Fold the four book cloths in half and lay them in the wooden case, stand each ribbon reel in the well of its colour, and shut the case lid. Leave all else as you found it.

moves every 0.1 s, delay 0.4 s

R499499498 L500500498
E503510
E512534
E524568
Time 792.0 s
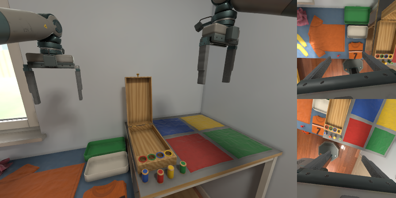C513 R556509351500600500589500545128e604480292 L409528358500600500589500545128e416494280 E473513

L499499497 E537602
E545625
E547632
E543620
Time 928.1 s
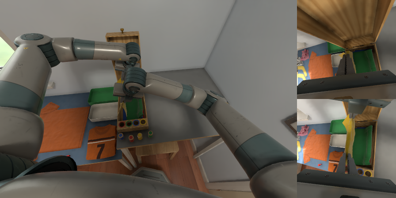C552 R460626345463588530593535513008e564598320 L453627392463588531593534513003e399551345 E510552

hold
hold
hold
hold
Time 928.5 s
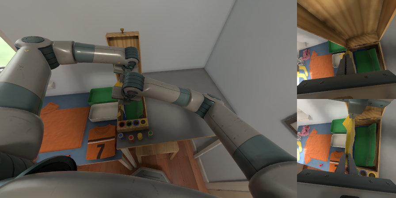C552 R457630345461587530592537513008e562601318 L450631391461587531592536513003e398554344 E510552

hold
hold
R495499498500500501500 L495499498500500501500
R490500497500500502500 L490499497500500502500
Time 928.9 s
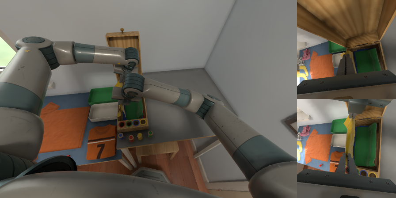C552 R456631345460587530592538513008e562602318 L450632391461587530592537513003e398554344 E510552

R486501496500500503500 L486500496500500503500
R486502496500500503500 L486501496500500503500
R488503497500500503500 L488503497500500503500
R491505497500500503500 L491505497500500503500
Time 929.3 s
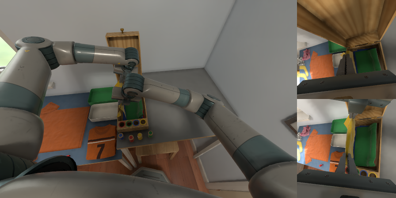C552 R456631345460587530592538513008e562602318 L449632391461587530592537513003e398554344 E510552

R494507498 L494507498
R496508498 L496508498500500502500
R500509498 L501508499
R506509499 L506508499
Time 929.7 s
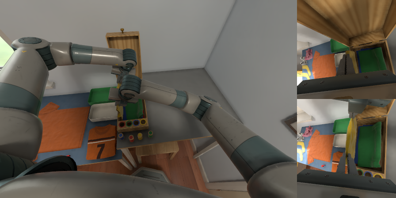C552 R451632344458585530591541512008e560603317 L445633391458586530591540513003e396554343 E510552

R513510500 L513508500
R519510501e521504497 L519509501
R522511502 L522510501
R522511501 L523510502
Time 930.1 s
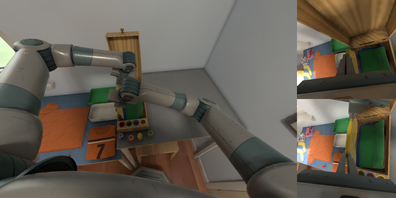C552 R450635344456585530590542513008e559606316 L444636391457585530590541513003e396556343 E510552

R522511502 L522510502
R522512501500500499500 L522511502
R523512501 L522512501500500499500
R523512501 L523512501
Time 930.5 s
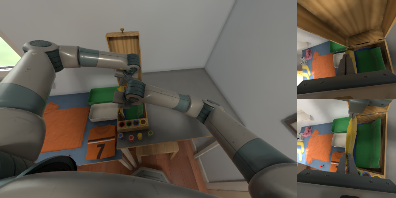C552 R455638345456585530590542513008e564607315 L449639391456585530590542513003e400557345 E510552

R523511502500500499500 L523511501
R522511502 L523510502501501499500
R522511502 L522510502
R522511502 L521510502
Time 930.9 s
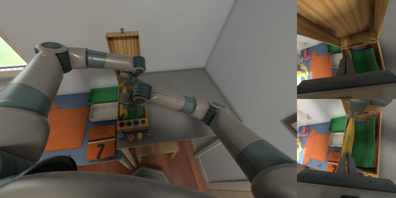C552 R462642345457585530590541512008e570609313 L455642392457585530590541513003e406560347 E510552

R521511501 L521510501
R520510501 L521509501
R519509501 L520509501
R518508501e519499494 L518508501
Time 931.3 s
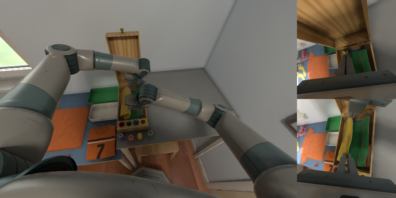C552 R468646346458585530591541512008e576610311 L462646393458585530591541513003e412562348 E510552

R517508501 L516507501
R516508501 L515507501
R515507501 L515507501
R514507501 L514506501
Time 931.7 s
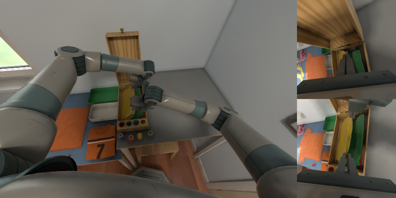C552 R474649347458585530591541512008e582612308 L468649394458585531591540513003e418565349 E510552

R513506500 L513505501
R512506500 L512504500500500500500
L508503500
hold
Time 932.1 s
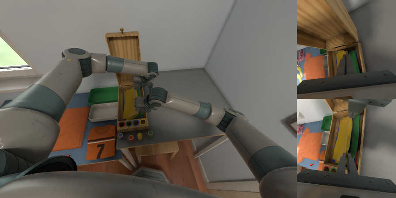C552 R480652348457585530591541513008e588612306 L473652395458585531591540513003e425568350 E510552

hold
hold
hold
R501499499
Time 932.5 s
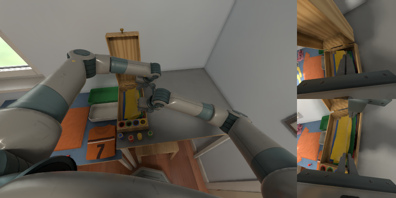C552 R482654348458585530591541512008e590612304 L476654395458585530591541513003e427568350 E510552

hold
L500499499
hold
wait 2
R500500499500500500513 L500500499500500500518
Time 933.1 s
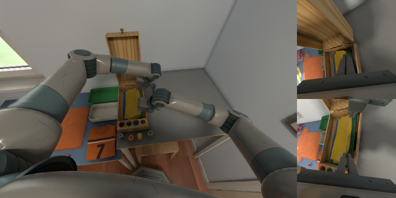C552 R483654348458585530591541512008e591612304 L476654395458585530591540513003e428569350 E510552

hold
R501500499
L501499499
R502498499 L502498499
R503497499 L503496499
R505494499 L505494500
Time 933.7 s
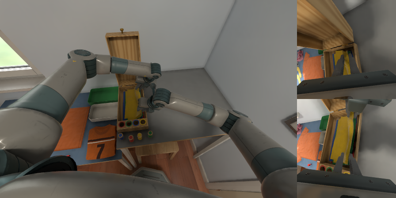C552 R483654349458585530591541512021e591612304 L476654395458585530591540513021e428569350 E510552

R506492500 L506492500
R508491500 L508490500
R510490500501500499500 L510489500500499499500
R512489500501499498500 L512488500500499498500
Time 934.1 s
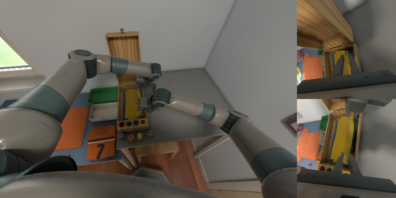C552 R483654349458585530591541512021e591612304 L477654395458585530591540512021e428569350 E510552

R513487500501499497504 L513487500500500497504
R513486500500499496500 L513486499500500496500
R513484499499500494505 L512485498500500495505
R512483497499500493500 L512483497500499493500
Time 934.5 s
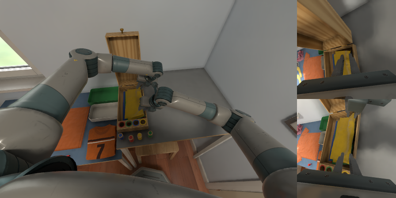C552 R485652349458585530591540512021e593611304 L479652396458585530591540513021e430568350 E510552

R512482496498499491500 L512482496499499492503
R512481495498499490500 L512480495498499490500
R512481495498499489500 L512480494498499490500
R509485495 L508484496498499492500
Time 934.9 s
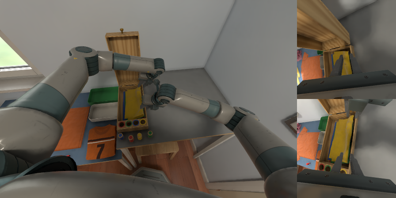C552 R489648349461587530592537513028e595608306 L483648396461587530592537513027e431566351 E510552

R505490496499499495503 L505491497
R502496497 L502496498
L501499498500500499500
hold
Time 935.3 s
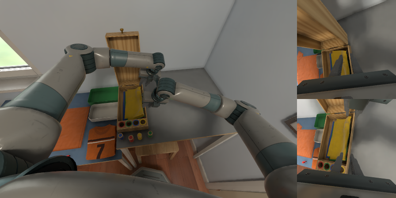C552 R493642348469591528595528513028e594602311 L486642395469591529595528513030e428563351 E510552

hold
hold
hold
R500499499
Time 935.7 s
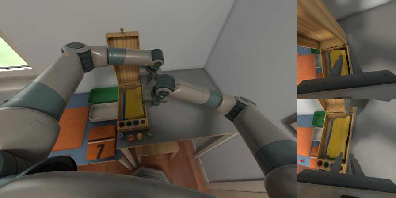C552 R494640348473592527596524514031e593599312 L488640395473592527596524514030e426562351 E510552

hold
R499499500
hold
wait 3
R501499495500497499500 L494495497500499499500e494503499
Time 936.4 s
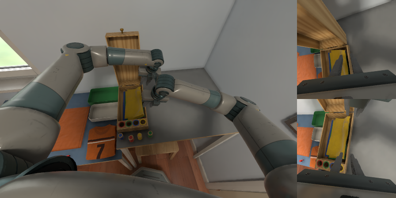C552 R494640348473592527596524514031e593599313 L488640394473592527596524514030e426562351 E510552

R502499492500493498500 L488491494500499498503
R502499488500490498500 L482487492500498497500
R502499486500487497500 L478484490500498496500
R502499483499485497500e507490502 L475482490499498496500
R503499482499484496503 L472482489499497495503
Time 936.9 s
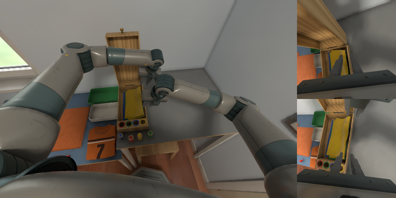C552 R494640348473592527596524514031e593599313 L488640394473592527596524514030e426562351 E510552

R503499482499482496500 L470481488499497495500
R504499481499481496504 L467481487499496495500
R504499479499480495500 L465481486499496494500
R504499478499479495505 L462482486499496494504
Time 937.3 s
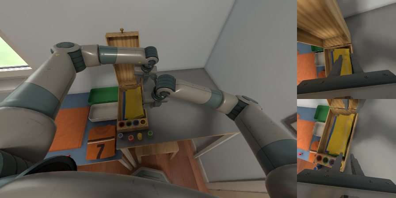C552 R495640344472593524594521526031e594597313 L481636392476593527597520516033e417561349 E510552

R504499478499478495500 L460485486499496494500
R504499478499477495500 L458487485499496494503
R504500478499476495500 L456490484498496495500
R505500477499476494503 L455491484498496496503
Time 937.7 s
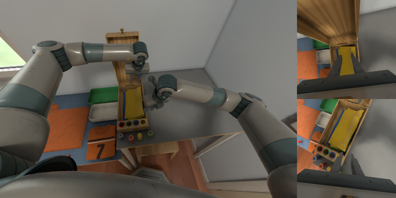C552 R496640339473595517588517544031e596594314 L472631388481595525597515519036e404558346 E510552

R505499477499475494500 L454492484498496497500
R505499477499475494500 L453493484498496498500
R505499478499475494500 L453493484499496498500
R505500479499475494500 L453493484499496498505
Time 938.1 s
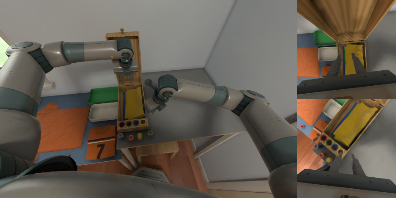C552 R497640332475596510576513564036e597591315 L459626384486596524597508523043e388556340 E510552

R505501480500476495500 L453493484499495498500
R504503480501476496503 L453494484498495498500
R503506482502476497500 L454495485498496498500
R502508483503477498500 L455496486498496498504
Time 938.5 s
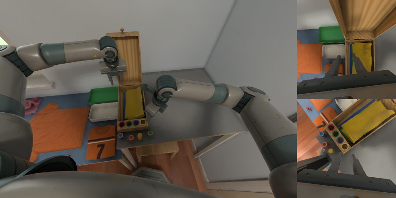C552 R499640325479598503557510582039e596588317 L444624380488597521596506527046e375555331 E510552

R502511484503478498500 L457496486499496498500
R501512485503479498500 L459496487499496498500
R502514486503480498500 L461496487499497498500
R501513487502482498500 L463497488499497498504
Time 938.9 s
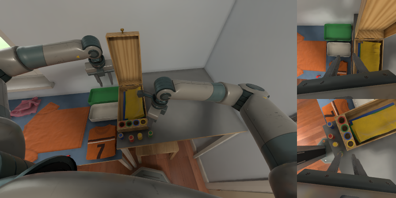C552 R500641320484599499534507594042e595585319 L430623375490598519595503532051e363554320 E510552

R501513488502483498500 L465498489499497499500
R501512488502484498500 L468498490499497499500
R501512490502486498500 L472498491
R501510491502488499500 L475498492499498499500
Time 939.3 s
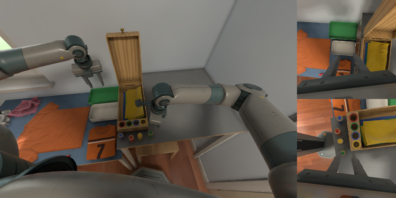C552 R500645315486599498511503599042e594586319 L416622372492598518594501535055e353554310 E510552

R500507494501492499500 L483499494
L491499496
R500500498500498500500
hold
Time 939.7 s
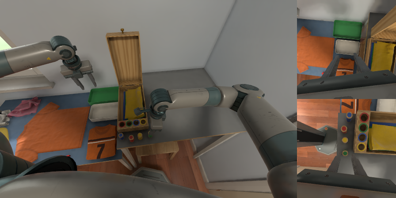C552 R500649312489599498493501600042e592587319 L406622369493598517593500538059e347553301 E510552

hold
hold
R501499498
hold
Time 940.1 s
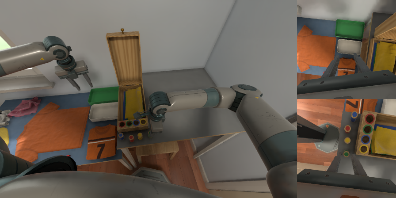C552 R500651311490599499486500599042e591587319 L401622368493599516592500539059e345553297 E510552

R502500498 L501498498
R502500498
hold
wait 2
R501503498
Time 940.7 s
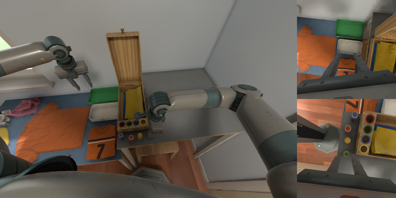C552 R500651311490599498486500599042e591587319 L401622368493599516592500539059e345553297 E510552

R501507499
R501512499
R501516499
R501518499
R501518499
R501516499
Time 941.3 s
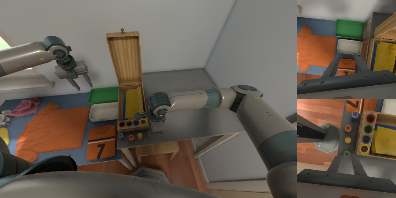C552 R500652311490599498486500599042e592588319 L401622368493599516592500539059e345553297 E510552

R500514499
R500509498
hold
hold
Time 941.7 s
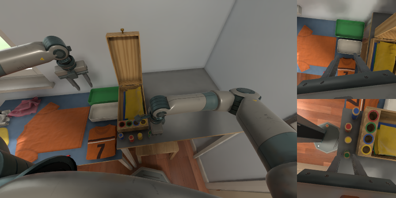C552 R500657311490599498486500599042e592591318 L401622368493599516592500539059e345553297 E510552

R501500499500500500495
hold
R501499499500500500495
hold
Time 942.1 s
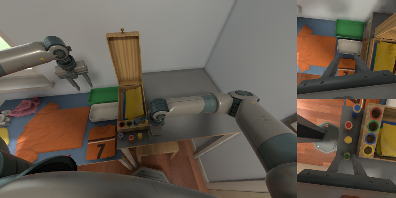C552 R500661311490599498486500599042e592593317 L401622368493599516592500539059e345553297 E510552

R501499499501500500495
hold
R501499499500500500495
R501499499500500500500
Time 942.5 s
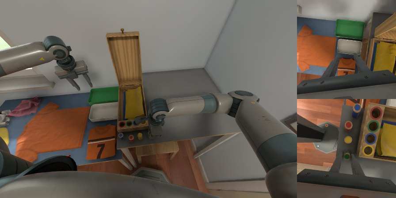C552 R500661311490599498486500599033e592593316 L401622368493599516592500539059e345553297 E510552

R501499499500500500495
hold
hold
R500494498
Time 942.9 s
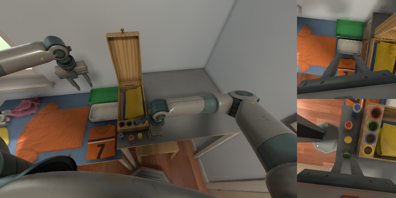C552 R500661311490599499486500599027e592593317 L401622368493599516592500539059e345553297 E510552

R500489498
R500483499
R501481499
R501479499
R501477499
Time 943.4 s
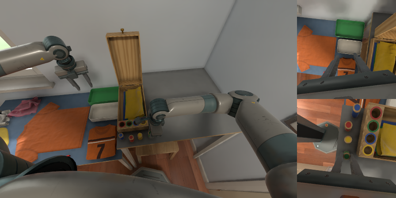C552 R500661311490599499486500599027e592593317 L401622368493599516592500539059e345553297 E510552

R497475501
R493474502e492481511
R488474504
R484475506
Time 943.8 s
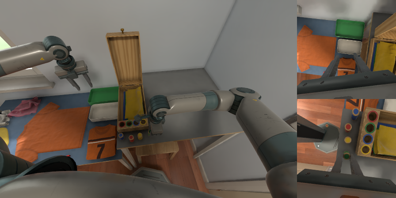C552 R500655311490599499486500599027e592590318 L401622368493599516592500539059e345553297 E510552

R480478508
R477482509
R474486510
R471488511
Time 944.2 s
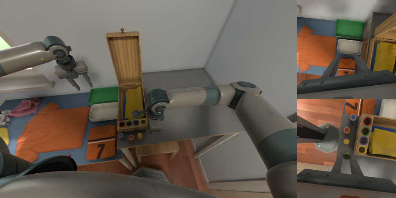C552 R498647312490599499486500599027e589585321 L401622368493599516592500539059e345553297 E510552

R470491512
R470495513
R469498513
R469500513
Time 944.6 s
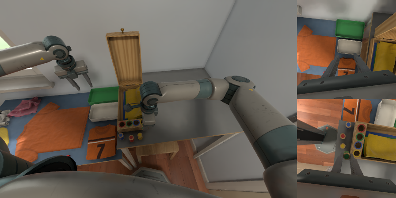C552 R491642315490600498486500599027e582581324 L401621368493599516592500539059e345553297 E510552

R470501512
R472503512
R476504510
R481505507
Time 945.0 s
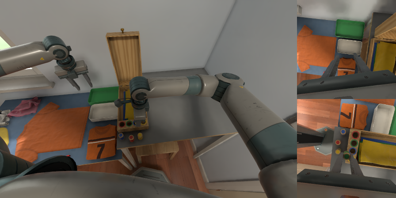C552 R481640319490600498486500599027e573579327 L401622368493599516592500539059e345553297 E510552

R486508505
R490511503
R493514502
R496515501
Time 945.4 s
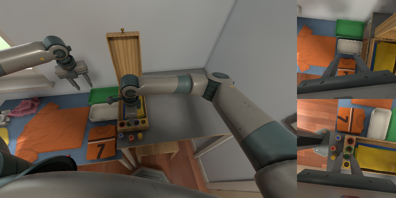C552 R472641323490600498486500599027e564579328 L401622368493599516592500539059e346553297 E510552

R498511500
R499506500
R500502499
hold
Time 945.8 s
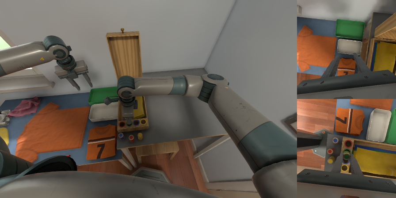C552 R469645325490600498486500599027e560581327 L401621368493599516592500539059e346553297 E510552

hold
hold
R501501499
R501503499
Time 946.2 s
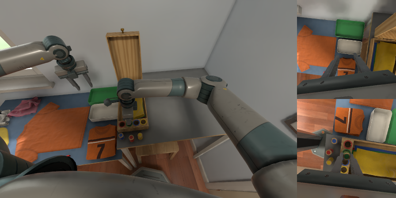C552 R468648325490599499486500599027e560583327 L401621368493599516592500539059e346553297 E510552

R501506499
R501508499
R501509499
R501510499
R501510499
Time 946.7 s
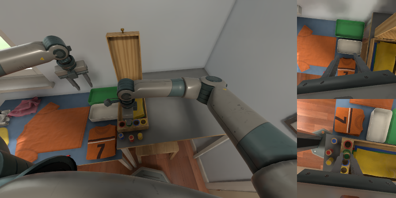C552 R468648325490599499486500599027e560583327 L401621368493599516592500539059e346553297 E510552

R501510498
R501508498
R501507498
hold
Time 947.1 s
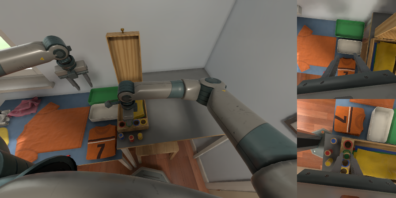C552 R468651325490600499486500599027e560585326 L401621368493599516592500539059e346553297 E510552

hold
hold
R501501499500500500515
R501500499 L501499499
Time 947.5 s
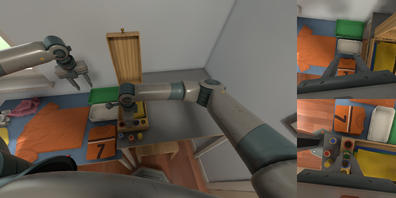C552 R468654325490599499486500599027e560586326 L401621368493599516592500539059e345553297 E510552

R501498499
R501495499
R501491498
R501488498
